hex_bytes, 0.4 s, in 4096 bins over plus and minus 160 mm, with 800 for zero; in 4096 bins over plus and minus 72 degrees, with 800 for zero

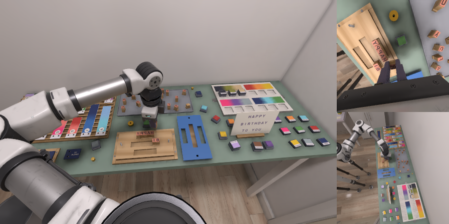R -58 494 390, 0 100 1, 14 -1 99, 16. Base. Head -13 48. Camera 571, 0 74 67, 100 0 0

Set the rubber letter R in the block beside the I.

87955382A8078046CCEAA800800800800800
